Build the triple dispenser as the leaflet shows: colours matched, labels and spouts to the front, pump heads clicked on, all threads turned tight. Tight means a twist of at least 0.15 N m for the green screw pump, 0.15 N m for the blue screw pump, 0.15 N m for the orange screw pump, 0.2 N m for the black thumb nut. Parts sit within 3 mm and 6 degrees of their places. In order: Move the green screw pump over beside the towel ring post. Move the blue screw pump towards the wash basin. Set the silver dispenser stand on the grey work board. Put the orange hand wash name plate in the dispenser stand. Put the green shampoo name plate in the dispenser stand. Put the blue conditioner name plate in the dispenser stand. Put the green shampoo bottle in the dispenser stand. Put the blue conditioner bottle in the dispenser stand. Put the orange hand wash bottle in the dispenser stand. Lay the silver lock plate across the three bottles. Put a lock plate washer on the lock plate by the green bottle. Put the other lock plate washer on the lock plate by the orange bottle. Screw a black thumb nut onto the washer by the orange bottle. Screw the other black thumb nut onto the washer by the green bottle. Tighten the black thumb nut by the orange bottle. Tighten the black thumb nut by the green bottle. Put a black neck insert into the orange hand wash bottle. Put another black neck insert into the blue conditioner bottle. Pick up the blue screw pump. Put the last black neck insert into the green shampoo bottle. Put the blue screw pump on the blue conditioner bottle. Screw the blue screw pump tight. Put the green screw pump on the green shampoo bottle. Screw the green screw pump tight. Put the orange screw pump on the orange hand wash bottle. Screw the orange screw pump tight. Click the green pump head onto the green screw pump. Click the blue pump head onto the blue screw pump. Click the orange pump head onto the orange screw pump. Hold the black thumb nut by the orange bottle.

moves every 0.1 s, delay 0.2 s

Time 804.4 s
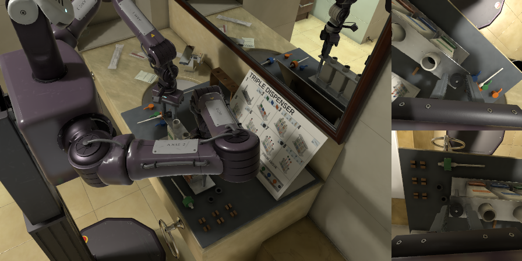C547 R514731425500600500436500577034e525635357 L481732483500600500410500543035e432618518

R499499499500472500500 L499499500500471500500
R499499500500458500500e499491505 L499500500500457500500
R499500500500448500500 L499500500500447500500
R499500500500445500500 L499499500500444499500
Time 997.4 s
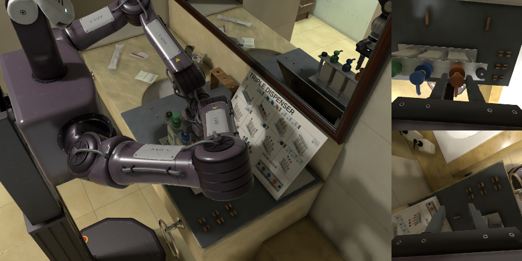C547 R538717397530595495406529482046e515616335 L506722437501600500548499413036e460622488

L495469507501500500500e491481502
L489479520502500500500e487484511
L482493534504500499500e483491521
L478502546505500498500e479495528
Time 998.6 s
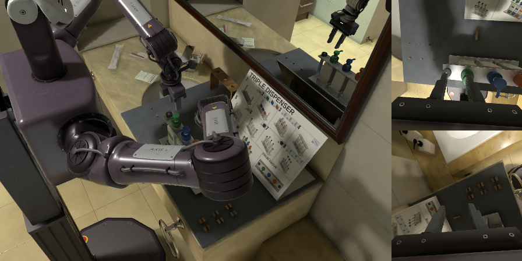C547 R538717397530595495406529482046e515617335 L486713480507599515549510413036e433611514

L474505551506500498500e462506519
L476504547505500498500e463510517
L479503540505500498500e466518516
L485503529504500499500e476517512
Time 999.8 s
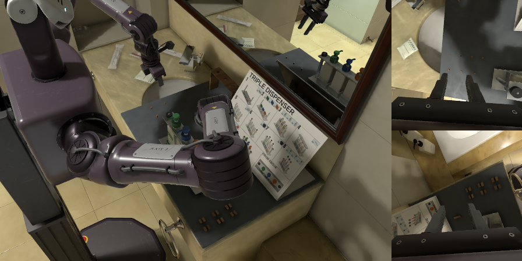C547 R538717397530595495406529482046e515616335 L469716517510595529550520416036e403618529

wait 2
R494501505499496502492
R488503512498490504500
R479506523497483508500
R471509532496476512500
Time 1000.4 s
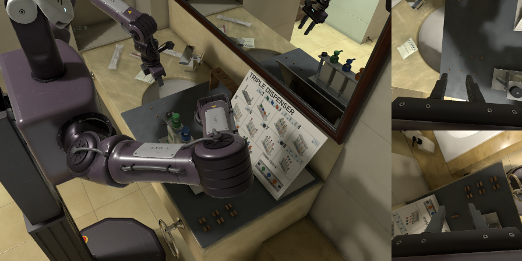C547 R536717399528596495406527478046e516616336 L469716517510595529550520416036e403618529

R467510537497472513500
R467510537498471513500e506500536
R470509532499474511500
R475506526501479509500
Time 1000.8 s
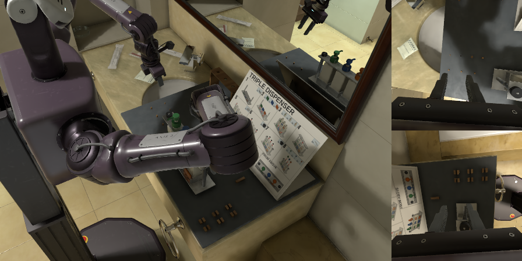C547 R524721413513599498418509443038e519616348 L469717517510595529550520416036e403618529

R483504517501486506500
R491502509501492504500
R495501504
R498500500
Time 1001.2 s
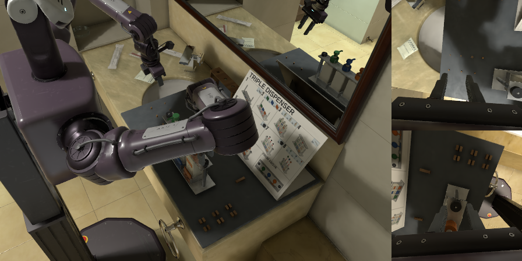C547 R515724423501600499437500422038e521617359 L469717517510595529550520416036e403618529

R499499499500500500500
hold
R500501499
R500507499500504500500
R500514499500508500500
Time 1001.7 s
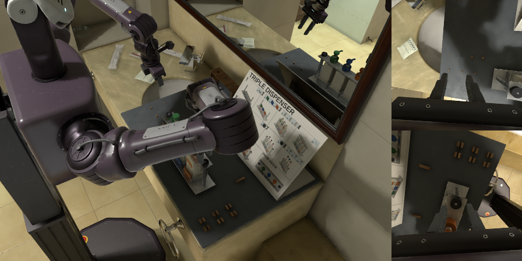C547 R514724424500600500438500421038e521617360 L469716517510595529550520416036e403618529

R500515499500509500500
R500513499501508499500
R500507499501505499500
hold
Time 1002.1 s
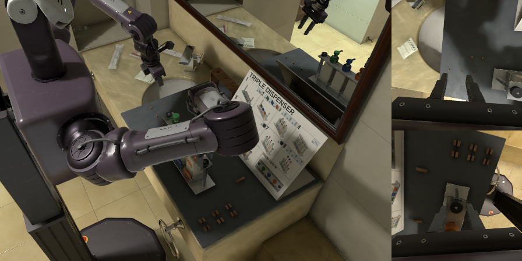C547 R514729424500600500431500428038e522621361 L469717517510595529550520416036e403618529

R499499499500500500500
hold
R499499500500500500479
hold
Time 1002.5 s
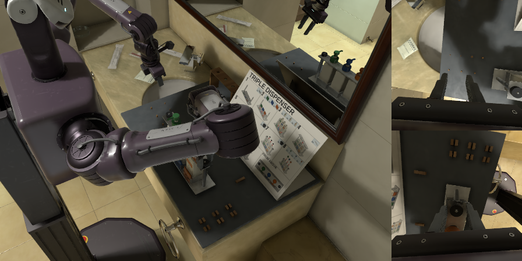C547 R514731424500600500428500431038e522622361 L469716517510595529550520416036e403618529

R499500499
hold
hold
hold
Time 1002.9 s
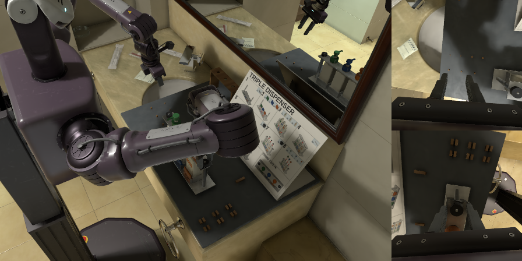C547 R514731424500600500428500431035e522622362 L469717517510595529550520416036e403618529

R499499499500501500500
R500499499500508500500
R500499499500515500500e500500502
R500499499500518500500
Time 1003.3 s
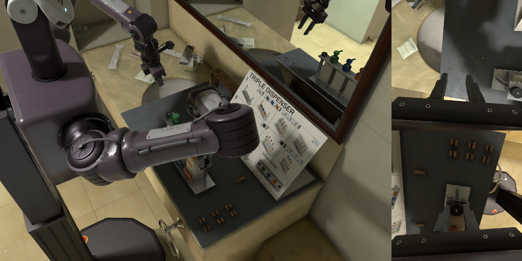C547 R514731424500600500427500432025e522622362 L469717517510595529550520416036e403618529

R499499499500517500500
R499499499500511500500
R499499499500504500490
hold
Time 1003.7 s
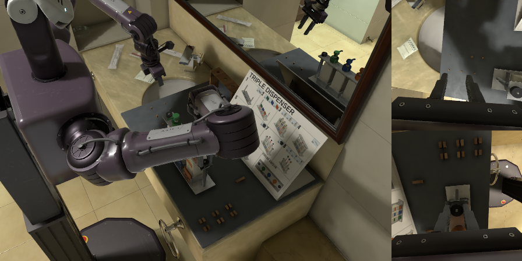C547 R514731424500600500412500452024e523623361 L469717517510595529550520416036e403618529

hold
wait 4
R499499499501506500500
R499499499501512500500
R499499499500509500500
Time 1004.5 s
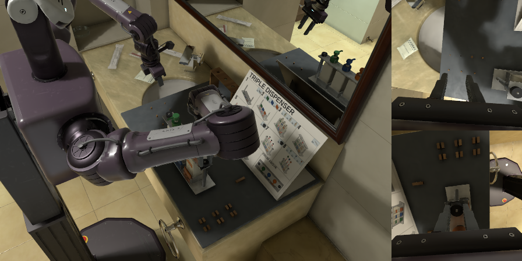C547 R514731424500600500411500455024e523623361 L469717517510595529550520416036e403618529

hold
hold
R499500499500501500512
hold
hold
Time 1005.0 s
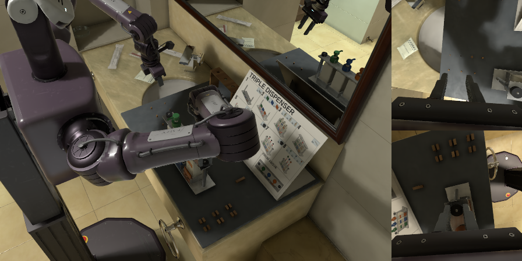C547 R514731425500600500407500464023e523624361 L469717517510595529550520416036e403618529

hold
R500499499
hold
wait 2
R500490498
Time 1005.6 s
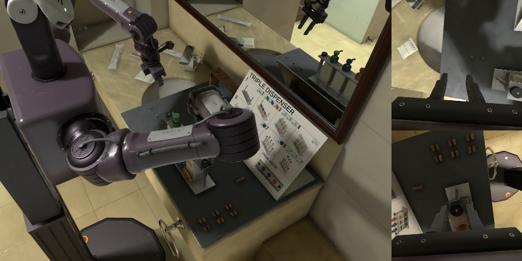C547 R514731425500600500407500464035e523624361 L469717517510595529550520416036e403618529

R503481495500500499500
R512478483499500495500
R522479471498500491500e493485477
R530483462498500488500e492487471
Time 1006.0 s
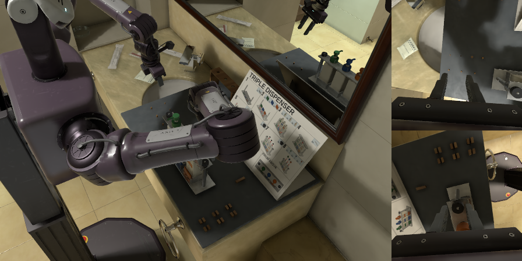C547 R516726423502600500407502464035e522622359 L469717517510595529550520416036e403618529

R534487458498500487500e491491467
R533490459498500487500
R529491465497500489500
R520493476498500492500
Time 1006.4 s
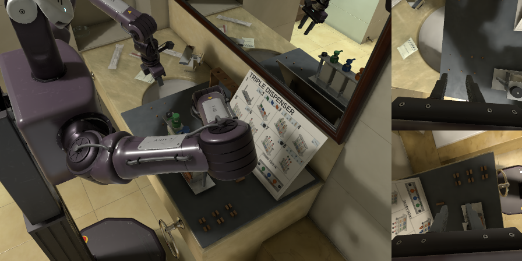C547 R529719406520598497408517464035e519617345 L469716517510595529550520416036e403618529

R511495485499500495500
R504497493
R501499498499500499500
hold
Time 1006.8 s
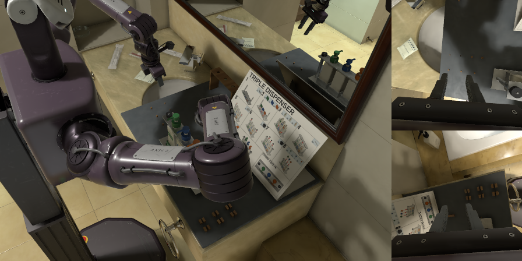C547 R537717397530595495411526464035e516617335 L469716517510595529550520416036e403618529

hold
hold
hold
hold
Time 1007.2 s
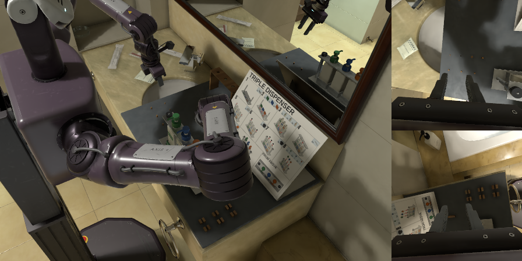C547 R538717397530595494411526463035e516617335 L469717517510595529550520416036e403618529

L499499499
hold
hold
hold
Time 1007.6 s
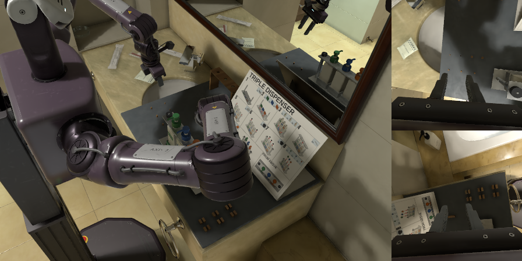C547 R538717397530595494411526464035e516617335 L469716517510595529550520416036e403618529

hold
hold
hold
hold
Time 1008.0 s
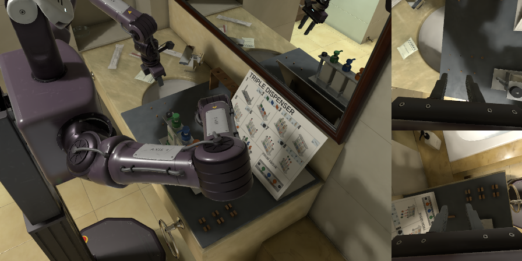C547 R538717397530595494411526464035e516617335 L469716517510595529550520416036e403618529

done
